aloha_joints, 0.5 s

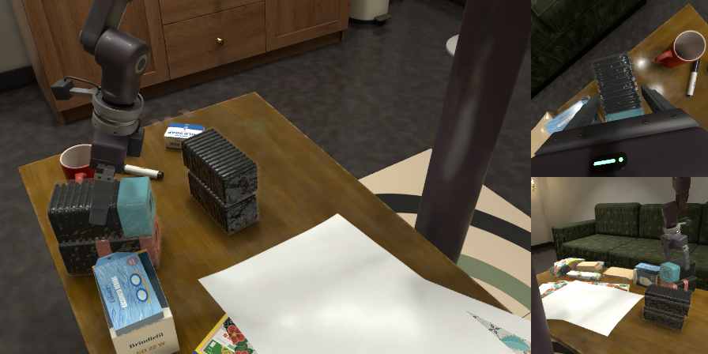R joints 9 103 31 53 95 -24 -119, 615 51 157, 32 -2 -95, -4 -100 1, 91. Camera 426 722 720, -9 -77 -64, -99 13 -2
[0.160, 1.806, 0.536, 0.920, 1.654, -0.419, -2.081, 0.83]

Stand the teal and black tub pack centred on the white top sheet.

[0.166, 1.852, 0.565, 0.847, 1.685, -0.423, -2.160, 0.83]
